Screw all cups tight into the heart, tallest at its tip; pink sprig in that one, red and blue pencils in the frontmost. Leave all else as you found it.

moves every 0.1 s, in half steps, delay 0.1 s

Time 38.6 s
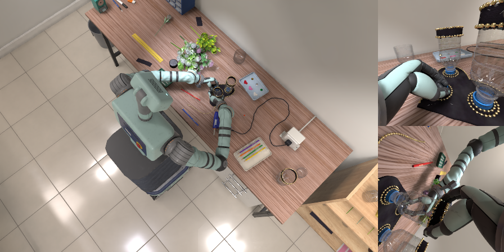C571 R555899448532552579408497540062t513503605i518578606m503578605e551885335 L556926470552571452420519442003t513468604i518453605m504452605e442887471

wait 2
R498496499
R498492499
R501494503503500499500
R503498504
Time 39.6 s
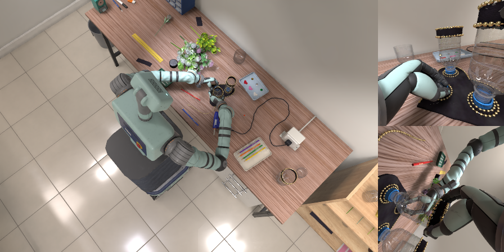C571 R555899448533551580408497540062t513503605i518578606m503578605e550885335 L556926470552571452420519442004t513468604i518453605m504452605e442887471

hold
R497498501
hold
hold
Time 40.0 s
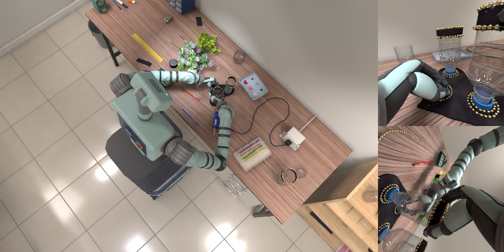C571 R555899448533551580408497540062t513503605i518578606m503578605e550885335 L556925470552570452420519442004t512469604i518453605m503452606e442887471

Lt500500501m500501500
R499498497
hold
R500500500 Lt500499500
hold
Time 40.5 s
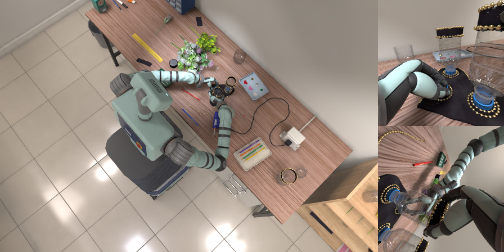C571 R555899448533551580408497540062t513503605i518578606m503578605e550885334 L556925470552570452420519442004t513469605i518453605m503453606e442887471

R498502499 Lt500499499
R498504499 Lm500501499
R498504499
R500504500
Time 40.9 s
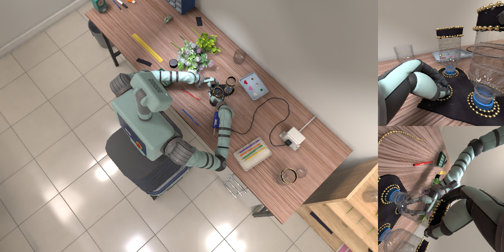C571 R555900448533551580408497540062t511503605i517578606m503578605e550885335 L556926470552570452420519442004t513469605i518453605m503452605e442887471

hold
Rt504512500
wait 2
R498494499
R498488499
